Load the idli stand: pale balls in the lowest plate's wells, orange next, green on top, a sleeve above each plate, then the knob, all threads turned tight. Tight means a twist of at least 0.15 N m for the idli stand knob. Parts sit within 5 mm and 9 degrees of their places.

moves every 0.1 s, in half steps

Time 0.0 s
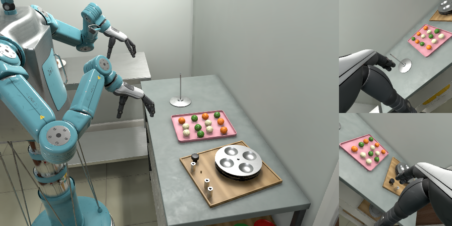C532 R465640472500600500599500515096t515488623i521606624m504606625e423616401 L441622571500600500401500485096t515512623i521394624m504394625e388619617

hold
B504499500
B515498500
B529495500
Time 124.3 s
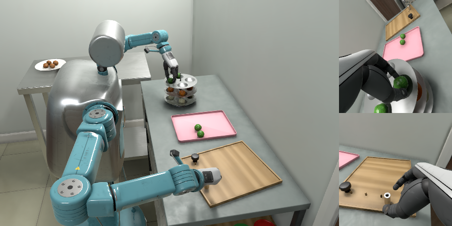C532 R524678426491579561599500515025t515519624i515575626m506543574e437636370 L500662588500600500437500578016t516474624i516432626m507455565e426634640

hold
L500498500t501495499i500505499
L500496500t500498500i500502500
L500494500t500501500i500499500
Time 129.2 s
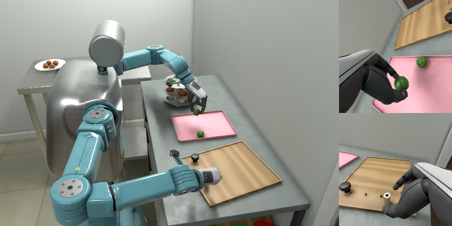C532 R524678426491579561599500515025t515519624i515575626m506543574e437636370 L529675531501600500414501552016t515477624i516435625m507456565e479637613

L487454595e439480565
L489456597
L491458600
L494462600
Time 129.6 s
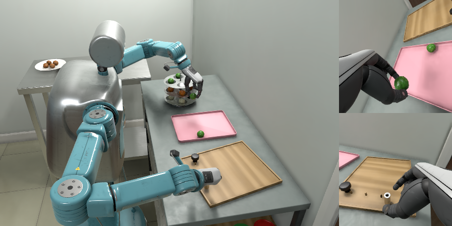C532 R524678426491579561599500515025t515519624i515575626m506543574e437636370 L526664554501600500415501552016t515477624i516435625m507456565e466633626

L497464601
L497466601
L498466602
L498470602
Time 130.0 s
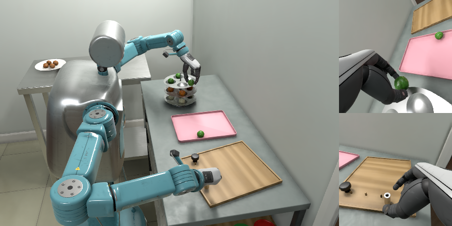C532 R524678426491579561599500515025t515519624i515575626m506543574e437636370 L525658572501600500414501552016t515477624i516435625m507456565e453632633

L500478598e454494519
L499508578e465498513
L500536554
L500544528
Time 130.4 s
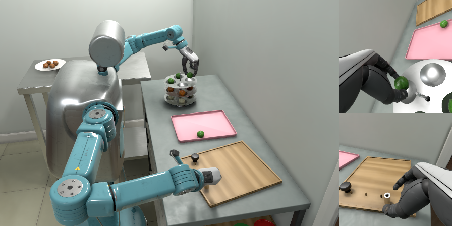C532 R524678426491579561599500515025t515519624i515575626m506543574e437636370 L525658592501600500414501552016t515477624i516435625m507456565e445633636

L499534508t502493499i500506499m500499499
L499518498
hold
hold
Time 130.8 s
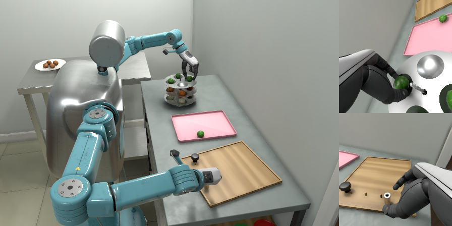C532 R524678426491579561599500515025t515519624i515575626m506543574e437636370 L525662593501600500414500552017t516476624i515434626m507455564e443634637

hold
L500498500t500495499i501505499
L500496500t500498500i500502500
L503494500t500501500i500499500
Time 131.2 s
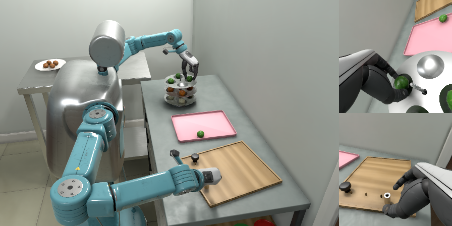C532 R524678426491579561599500515025t515519624i515575626m506543574e437636370 L525662593500600500414500552017t516476624i515433626m507455564e443634637

L502490499t500501500i500499500
L500476500t500502500i500498500
L499464493t500503500i500498500
L501462466498496501500t500507500i500491500m500501503
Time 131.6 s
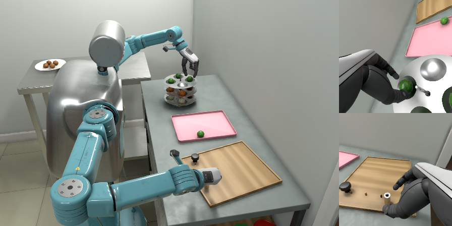C532 R524678427491579561599500515025t515519624i515575626m506543574e437636370 L525657592501600500414501552020t516479624i515431626m507455564e445633636

L503470433498492501500t499508500i500490499m500501507
L505498408500490500500t499505500m500501507
L505524395500488500500m499500506e552496475
L506540390500486500500e558498470
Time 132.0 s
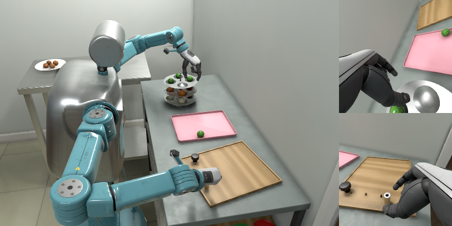C532 R524678426491579561599500515025t515519624i515575626m506543574e437636370 L526656575500600500411500546031t515485624i515422625m506457572e454632633

L504540388500486500500
L504542388500486500500m500500501
L504540388500486500500
L506542390500486500500
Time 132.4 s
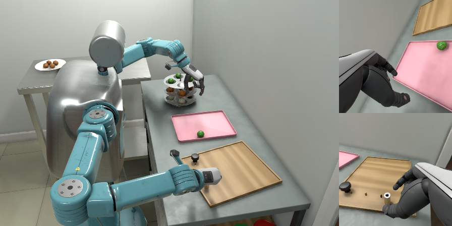C532 R524678426491579561599500515025t515519624i515575626m506543574e437636370 L527665552500600501407500536032t515486624i515421625m506456574e469632623

L506540390499486498500
L506540390499486498500e571508419
L503540389499488498500e566506410
L504540391500488500500e560510402
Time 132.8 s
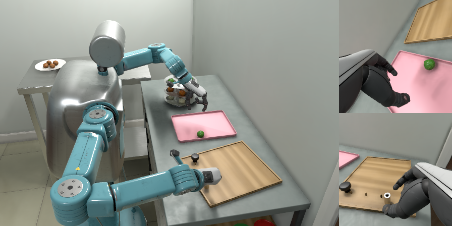C532 R524678426491579561599500515025t515519624i515575626m506543574e437636370 L528673529500600500404500527032t515486624i515421625m506456574e484634606

L503538397500488500500e550516403
L502528421499490498500e535514423
L502518449499494498500e519510451
L503510475e508504475
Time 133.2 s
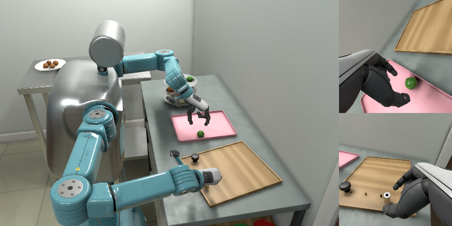C532 R524678426491579561599500515025t515519624i515575626m506543574e437636370 L529679511500600500402500520032t515486624i515421625m506456574e492637589

hold
hold
hold
L507510499t500497500i500503500
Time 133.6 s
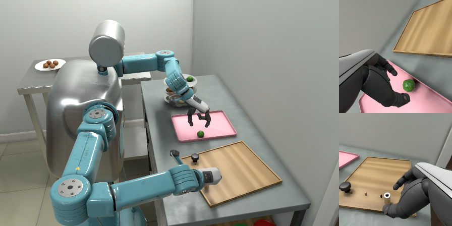C532 R525678426491579561599500515025t515519624i515575626m506543574e437636370 L529680510500600500402500520032t515486624i515421625m506456574e493637588

L515522496500498500500t500495500i500505500
L513536494t500495500
L507542496t500495500i500504500
L503540500t500496500i500504500
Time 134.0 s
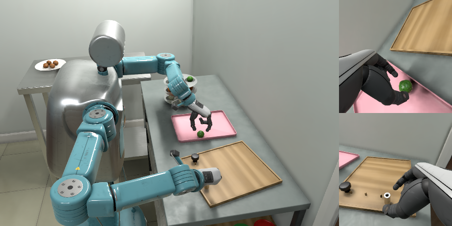C532 R525678426491579561599500515025t515519624i515575626m506543574e437636370 L531687509500600500402500519024t515481625i515426625m506456574e493641587

L503534500t500496500i500504500
L500522500t500496500i500504500
L500508500t500495500i500504500
Lt500495500i500504500
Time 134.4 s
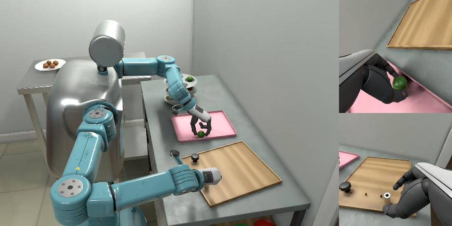C532 R525678426491579561599500515025t515519624i515575626m506543574e437636370 L531691509500600500402500519019t515477625i515430625m506457574e493644587

Lt500499500i500501500
Lt500496499i501505499m500500499
Lt500494498i501506498m500500497
Lt500492498i500507498
